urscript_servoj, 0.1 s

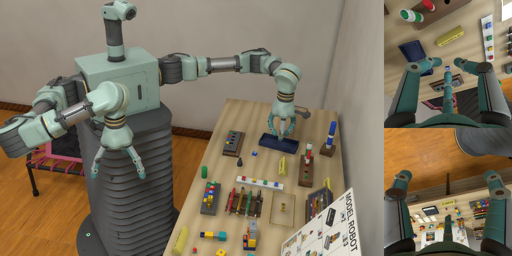R joints 97 36 -72 113 -128 138 117, 425 -156 215, 0 0 -100, 0 100 0, 142, tips 0 -82 147, 71 41 147, -71 41 147. L joints 96 72 -84 96 -132 126 -60, 447 471 144, 1 1 -100, 76 -64 0, 28, tips 0 22 146, 19 -11 146, -19 -11 147. Torso joints 266. Base. Camera 1360 -450 944, -73 43 -53, 50 87 1
servoj([1.6963, 0.6346, -1.2496, 1.9764, -2.2338, 2.4171, 2.0495]) # right
rq_move(0) # right
set_thumb([0.000, -0.082, 0.147]) # right
set_index([0.071, 0.041, 0.147]) # right
set_middle([-0.071, 0.041, 0.147]) # right
servoj([1.6679, 1.2549, -1.4619, 1.6806, -2.3057, 2.1968, -1.0453]) # left
rq_move(204) # left
set_thumb([0.000, 0.022, 0.146]) # left
set_index([0.019, -0.011, 0.146]) # left
set_middle([-0.019, -0.011, 0.147]) # left
set_torso([0.266])
set_base([0.000, 0.000, 0.0000])

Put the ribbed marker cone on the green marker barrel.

servoj([1.5734, 1.2687, -1.3745, 1.9101, -2.2747, 2.1830, -0.5931]) # left
set_index([0.019, -0.012, 0.147]) # left
set_base([0.000, 0.000, 0.0001])
